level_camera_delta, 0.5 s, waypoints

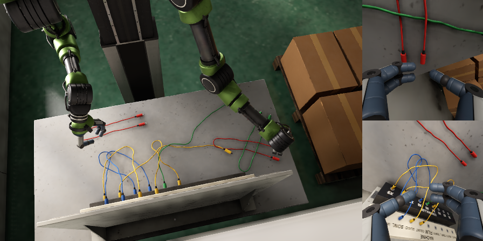R -342 1093 365, 22 96 -15, 56 0 83, 24, tips 0 -21 129, 12 20 131, -12 21 131. L 454 1245 386, 21 98 -8, 35 0 94, 24, tips 0 21 130, 12 -20 130, -12 -20 131. Base. Camera 2153, 0 93 38, 100 0 0

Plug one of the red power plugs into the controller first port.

R500500500500500500501t500500500i500501500m500500500 L500558501500499500501t500500500i500500500m500500500 B500500500
